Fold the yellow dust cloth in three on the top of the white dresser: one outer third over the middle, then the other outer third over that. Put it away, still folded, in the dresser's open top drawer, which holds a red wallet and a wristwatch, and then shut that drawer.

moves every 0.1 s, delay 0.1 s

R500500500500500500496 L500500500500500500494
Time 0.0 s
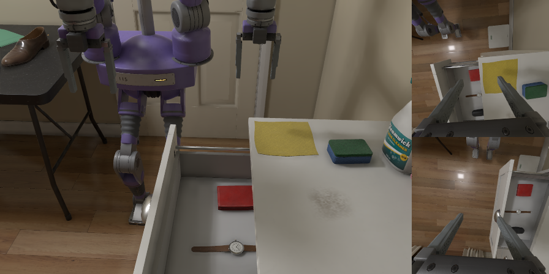C535 R432597429500600500600500494080e406537529 L529609470500600500600500494080e485518559

R509504500502503497500 L504500495
R525509500506508493493 L510499488500500500487
R539514499510512490500 L515499482
R548517499512515488495 L518499479500499500491
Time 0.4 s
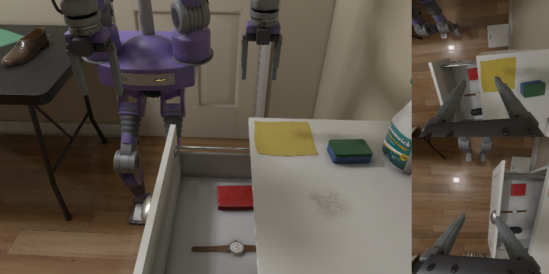C535 R442600429509599507598492483071e408543524 L532609466500600500600500494067e487519555

R552519500513516486500 L519499478
R553519500513517485495 L520498477500500500492
R552519500513517485500 L521499476500500500500
R553519500513517486495 L522501476500499500492
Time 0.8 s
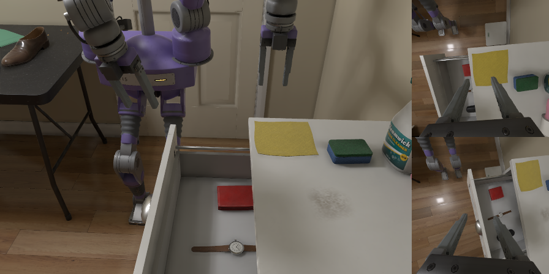C535 R467610428536591522586477454056e413556514 L542609454500600500600500495043e493523545

R553519500513517486500 L522504478
R553519500513517485495 L523506480499499500491
R552518500513517485500 L523508481
R553518501513517485495 L524511482500500499492
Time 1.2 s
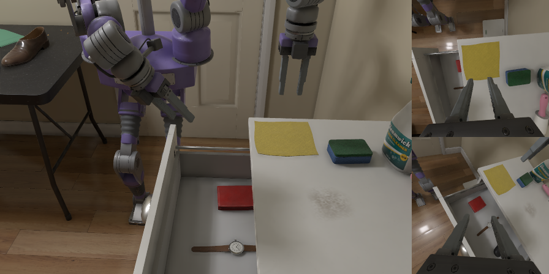C535 R487617428557578526568472432051e417566510 L551611447499600500600501496033e500530535

R553518503513517485500 L523515485500500499500
R553518505513516486495 L522518490500499500494
R552517506513516486500 L520519494
R553517507513517485494 L518518495500500500495
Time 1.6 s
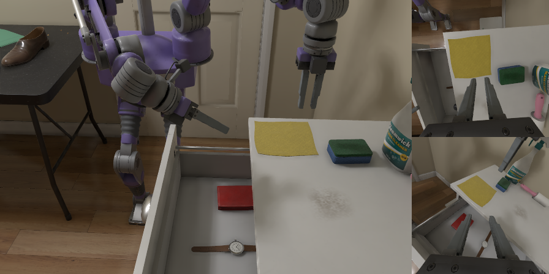C535 R510624430578559523543476413041e422569510 L560618442500600500600500497019e506537528

R552517507513517485500 L515517496
R552516509513517486496 L512516498
R551516510513517487500 L508511499
R550515511512516487497
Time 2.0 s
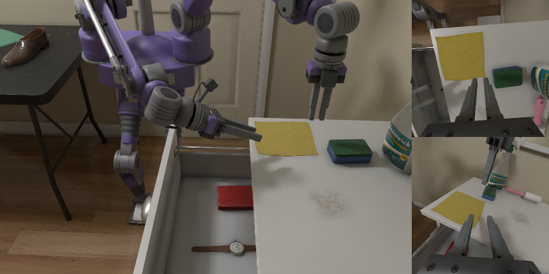C535 R533632434592537510515488402031e429572512 L565625440500600501600500497014e510541525

R543512510510514488500
R534510508508512490500 L500500500
R521507505505507494500
R509503502502503498500
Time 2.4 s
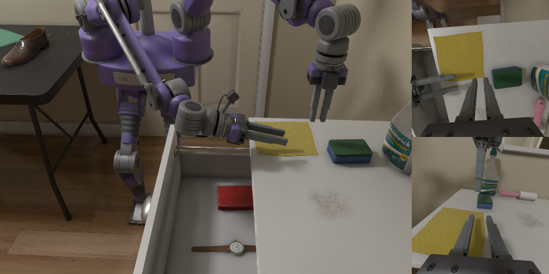C535 R548636437597523498498499400028e435577514 L565625440500600500600500497014e510541525

hold
R500500501500500500500
hold
R500505499
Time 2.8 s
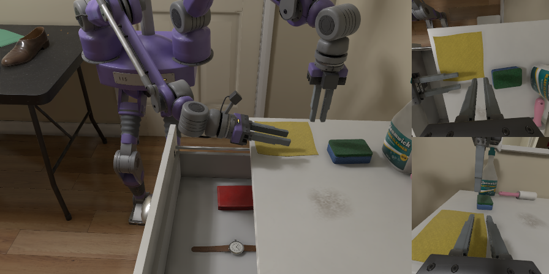C535 R548636437597522497497500400028e436577514 L565625440500600500600500497014e510541525

R501513498
R501517498
R500515499500501500500
R500512500
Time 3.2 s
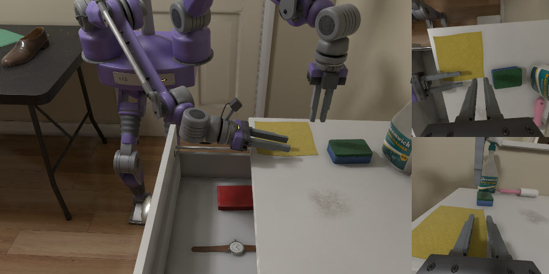C535 R549642437597522497497500400028e436581513 L565625440500600500600500497014e510541525

R500510500
R500507500
hold
R500502500
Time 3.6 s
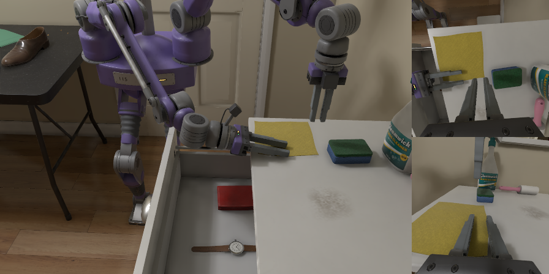C535 R549645437598522496496500400028e437583513 L565625440500600500600500497014e510541525

hold
R500502500500500501488
hold
hold
hold
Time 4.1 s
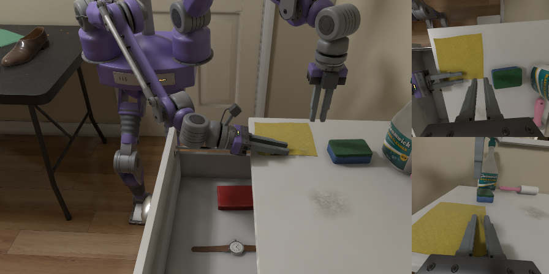C535 R549645437597522496496500400016e437583513 L565625440500600500600500497014e510541525

R500502500500500501492
hold
R500502500500499501497
hold
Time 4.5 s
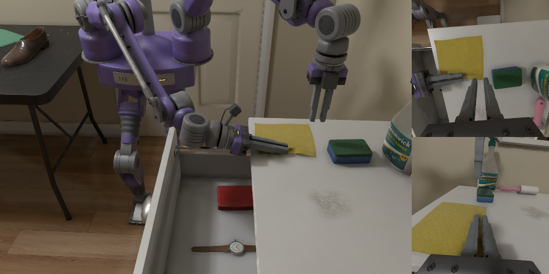C535 R549645437597522497497500400002e437583513 L565625440500600500600500497014e510541525

hold
R500501499
hold
R500498500493500501500
R500495502482501501500
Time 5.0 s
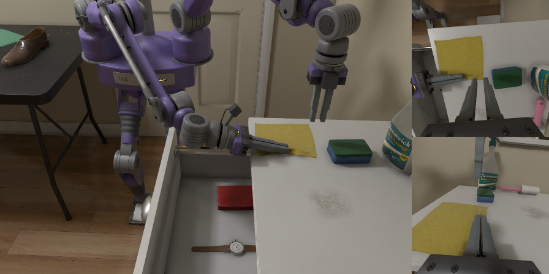C535 R548644437597522496497496400002e437583513 L565625440500600500600500497014e510541525

R501493504474500501500
R501491504472500501500
R500493502479500500500
R500497501490500500500
